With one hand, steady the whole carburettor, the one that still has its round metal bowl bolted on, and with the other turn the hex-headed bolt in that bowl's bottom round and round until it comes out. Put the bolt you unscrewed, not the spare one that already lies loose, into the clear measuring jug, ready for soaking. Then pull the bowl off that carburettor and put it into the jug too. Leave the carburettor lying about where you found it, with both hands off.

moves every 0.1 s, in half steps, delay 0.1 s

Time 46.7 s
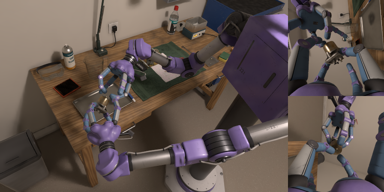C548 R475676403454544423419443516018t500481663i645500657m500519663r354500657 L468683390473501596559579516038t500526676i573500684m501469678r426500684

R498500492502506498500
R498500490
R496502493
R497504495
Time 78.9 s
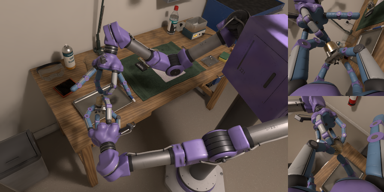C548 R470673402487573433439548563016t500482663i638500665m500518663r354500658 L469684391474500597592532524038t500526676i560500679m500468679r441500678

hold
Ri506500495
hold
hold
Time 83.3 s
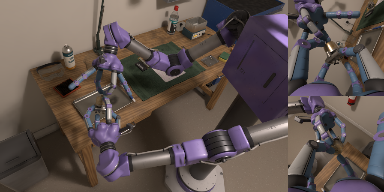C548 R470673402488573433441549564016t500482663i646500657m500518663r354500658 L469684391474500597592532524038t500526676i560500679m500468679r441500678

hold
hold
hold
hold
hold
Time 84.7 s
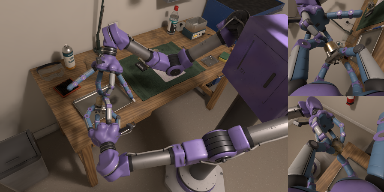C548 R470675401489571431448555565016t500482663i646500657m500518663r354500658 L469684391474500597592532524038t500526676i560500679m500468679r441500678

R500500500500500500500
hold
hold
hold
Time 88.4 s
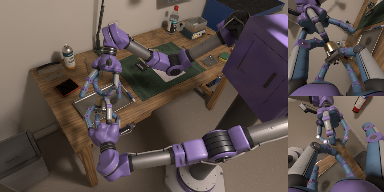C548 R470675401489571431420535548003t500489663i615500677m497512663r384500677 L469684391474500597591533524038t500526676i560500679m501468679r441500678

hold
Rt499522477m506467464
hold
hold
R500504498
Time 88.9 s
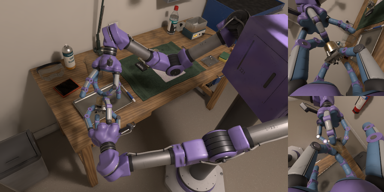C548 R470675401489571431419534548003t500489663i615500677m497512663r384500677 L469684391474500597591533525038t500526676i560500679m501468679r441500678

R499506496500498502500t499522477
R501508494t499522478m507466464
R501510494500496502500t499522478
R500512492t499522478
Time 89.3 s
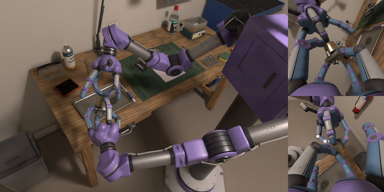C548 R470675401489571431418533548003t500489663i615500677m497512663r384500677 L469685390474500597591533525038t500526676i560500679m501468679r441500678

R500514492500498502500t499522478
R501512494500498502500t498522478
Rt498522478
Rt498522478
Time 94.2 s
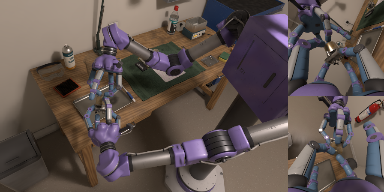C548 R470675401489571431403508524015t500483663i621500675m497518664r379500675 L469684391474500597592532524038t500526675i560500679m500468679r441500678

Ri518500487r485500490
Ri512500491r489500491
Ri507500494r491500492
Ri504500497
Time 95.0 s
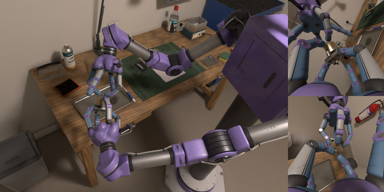C548 R470675401489571431403508524017t500482663i646500658m500519663r354500657 L469684391474500597592532524038t500526675i560500679m500468679r441500678

R500500502497514486500
R500498502497526476500
R500496502494536466500
R500496502494538463500
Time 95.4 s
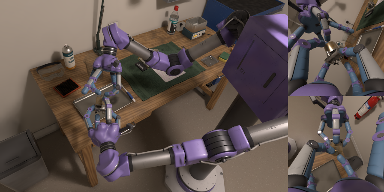C548 R470674402489571431409521537017t500482663i646500658m500519663r354500658 L469684391474500597592532524038t500526675i560500679m500468679r441500678

R500498502494534466500
R500498502496526474500
R500498502498520480500
R500500502499514486500
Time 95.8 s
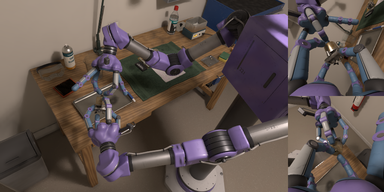C548 R470674402489571431427542555017t500482663i646500658m500519663r354500658 L469684391474500597592532524038t500526675i560500679m500468679r441500678

R500500500498510490500
R500500500499506494500
R500500500
hold
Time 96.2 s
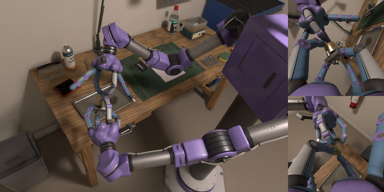C548 R470674402489571431434547559017t500482663i646500658m500519663r354500658 L469684391474500597592532524038t500526675i560500679m500468679r441500678

hold
R500494510497494505500
R501490520496488509500
R499488525494488512500
R500492518496490509500
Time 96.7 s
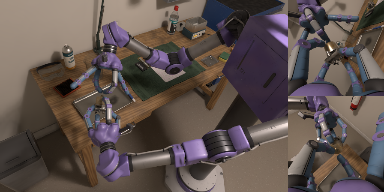C548 R470673404490570429430546555017t500482663i646500658m500519663r354500658 L469684391474500597592532524038t500526675i560500679m500468679r441500678

hold
R500498502
hold
hold
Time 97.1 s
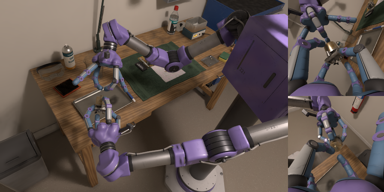C548 R470672406490568428426544551017t500482663i646500658m500519663r354500658 L469684391474500597592532524038t500526675i560500679m500468679r441500678

hold
Rt500508506m500491500
hold
Rt500505505m500491500
Rt500500503m500494501
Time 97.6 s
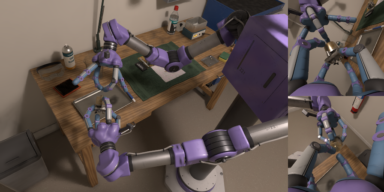C548 R470671406490568428426544551005t500488668i646500658m500513664r354500658 L469684391474500597592532524038t500526675i560500679m500468679r441500678

Rt500499503m500497503
Rt500499502m500500504
Rm500503505
Rm500504506
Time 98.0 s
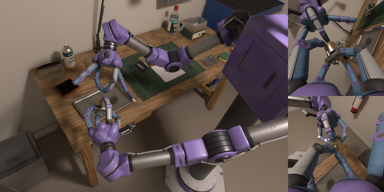C548 R470671406490568428426544551002t500488672i646500658m500509668r354500658 L469684391474500597592532524038t500526675i560500679m500468679r441500678

Rm500505505
Rm500505505
Rt500499501m500505505
Rt500498502m500505505
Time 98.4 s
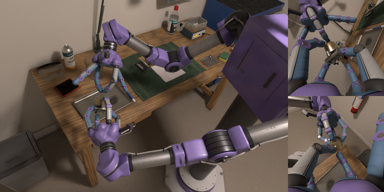C548 R470671406490568428426544551008t500488672i646500658m500515675r354500658 L469684391474500597592532524038t500526675i560500679m500468679r441500678

Rt500497504m500504504
Rt500493504m500505501
Rt500492504
Rt500494503
hold
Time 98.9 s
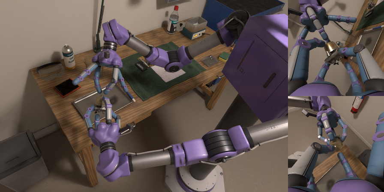C548 R470671406490568428426544551021t500480677i646500658m500521678r354500658 L469684391474500597592532524038t500526675i560500679m500468679r441500678

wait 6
Rt500505500m500495501
hold
hold
hold
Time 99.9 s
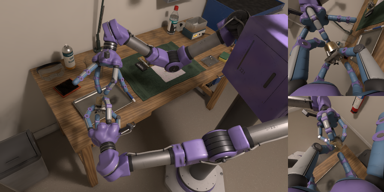C548 R470671406490568428426544551019t500481679i646500658m500520679r354500658 L469684391474500597592532524038t500526675i560500679m500468679r441500678

hold
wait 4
R499504496
R498508492
R500510490
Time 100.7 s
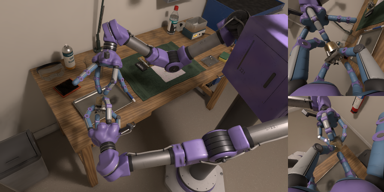C548 R470672406490568428426544551016t500482679i646500658m500518679r354500658 L469684391474500597592532524038t500526675i560500679m500468679r441500678

R500510490
R498508492
R499506494
R499506494
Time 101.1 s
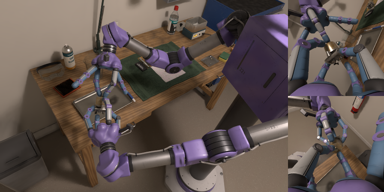C548 R470674404490568428426544551015t500483679i646500658m500518679r354500658 L469685390474500597592532524038t500526675i560500679m499468679r441500678

hold
R500504498500500500500t500499501
hold
hold
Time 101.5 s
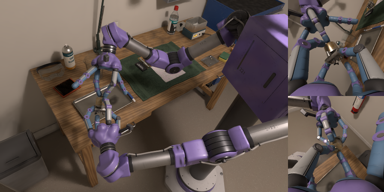C548 R470674404490568427426544551015t500483679i646500658m500518679r354500658 L469685390474500597592532524038t500526675i560500679m499468679r441500678

Rt500498502
hold
Rt500503500m500483491
Rt500525488
Rt500525487m500484491
Rt500525486m501486492
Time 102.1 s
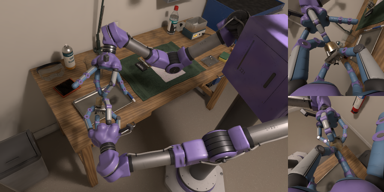C548 R470674404490568427426544551000t500493676i646500658m500508675r354500658 L469685390474500597592532524038t500526675i560500679m499468679r441500678

Rt500522485
Rt500513491m501487492
Rt500508493m500487492
Rt500507494
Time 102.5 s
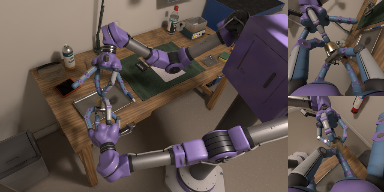C548 R470674404490568427426544551000t500496676i646500658m500510676r354500658 L469685390474500597592532525038t500526675i560500679m499468679r441500678

Rm500487493
Rt500508495
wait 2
R501496504
R503488512
R504484518
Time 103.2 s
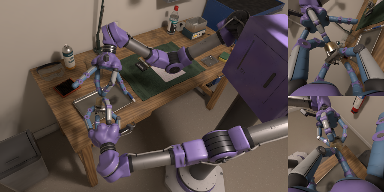C548 R470673404490568427426544551000t500494676i646500658m500508675r354500658 L469685390474500597592532524038t500526675i560500679m500468679r441500678

R502482518
R501486514
R500490510
R501494506
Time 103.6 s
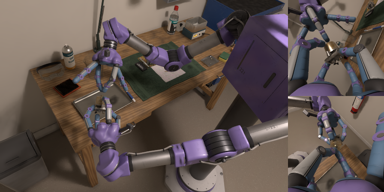C548 R470670408490568428426544551000t500494676i646500658m500508675r354500658 L469684391474500597592532524038t500526675i560500679m500468679r441500678

hold
hold
hold
Rt500504497m500494496
Rt500477508m500521508
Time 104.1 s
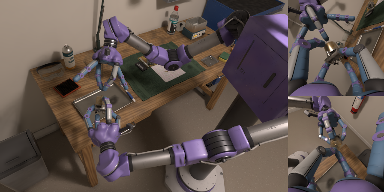C548 R470669409490568427426544551000t500494676i646500658m500508675r354500658 L469684391474500597592532524038t500526675i560500679m500468679r441500678

Rt500436512m500562513
Rt500414506m500584508
Rt500430496m500578496
Rt500456490m501549490
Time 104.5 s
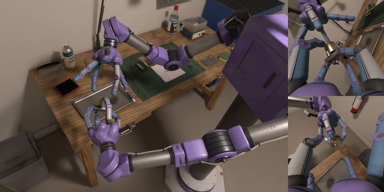C548 R470669409490568427426544551138t500418688i646500658m499576688r354500658 L469684391474500597592532524038t500526675i560500679m500468679r441500678

Rt500480493
Rm500508496
hold
Rt500501500
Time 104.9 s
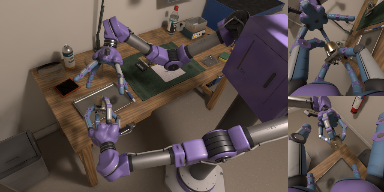C548 R470669409490568427426544551196t500389679i646500658m500610679r354500658 L469684391474500597592532524038t500526675i560500679m500468679r441500678

Rt500515500m500488500
Rt500514500
Rt500510499m500489499
Rt500506500m500489500
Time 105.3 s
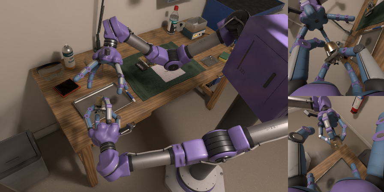C548 R470669409490568427426544551177t500402679i646500658m500598679r354500658 L469684391474500597592532524038t500526675i560500679m500468679r441500678

Rt500505500m500488500
Rt500505500m500488500
Rt500506500m500488500
Rt500508500m500488500
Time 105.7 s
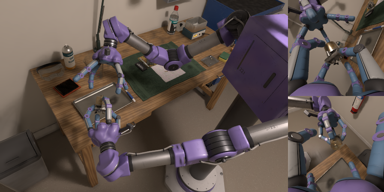C548 R470669409490568427426544551156t500409679i646500658m500584679r354500658 L469684391474500597592532524038t500526675i560500679m500468679r441500678

Rt500508500m500488500
Rt500508500m500488500
Rt500508500m500488500
Rt500508500m500488500
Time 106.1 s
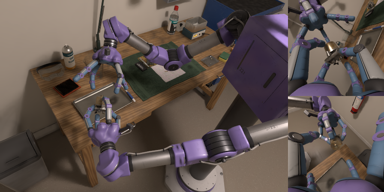C548 R470669409490568427426544551130t500419679i646500658m500569679r354500658 L469684391474500597592532524038t500526675i560500679m500468679r441500678

Rt500509500m500488500
Rt500508500m500488500
Rt500511500m500488500
Rt500512500m500488500
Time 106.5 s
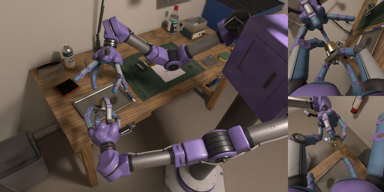C548 R470669409490568427426544551105t500431679i646500658m500555679r354500658 L469684391474500597592532524038t500526675i560500679m500468679r441500678

Rt500512500m500488500
Rt500512500m500488500
Rt500513500m500488500
Rt500513500m500487500
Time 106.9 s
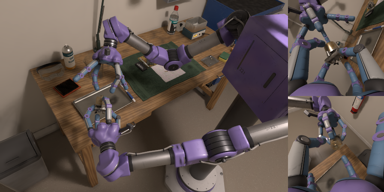C548 R470669409490568427426544551074t500447679i646500658m500540679r354500658 L469684391474500597592532524038t500526675i560500679m500468679r441500678

Rt500513500m500487500
Rt500513500m500487500
Rt500513499m500487499
Rt500513499m500493499
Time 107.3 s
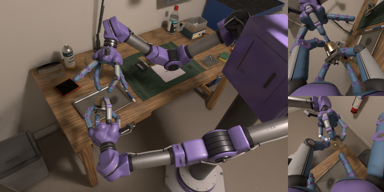C548 R470669409490568427426544551041t500464679i646500658m500525680r354500658 L469684391474500597592532524038t500526675i560500679m500468679r441500678

Rt500512500m500495499
Rt500511500
Rt500502498m500492497
Rt500513492i497500503m500477487r503500503
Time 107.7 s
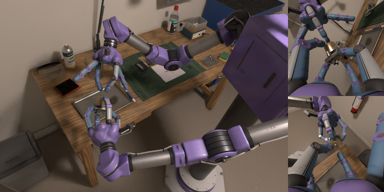C548 R470669409490568427426544551019t500479679i646500658m500518678r354500658 L469684391474500597592532524038t500526675i560500679m500468679r441500678

Rt500505498i499500500m500495497r501500500
Rt500515493i498500502m500485489r502500502
Rt500521486i494500505m500475479r506500505
Rt500523484i492500506m500471475r508500506
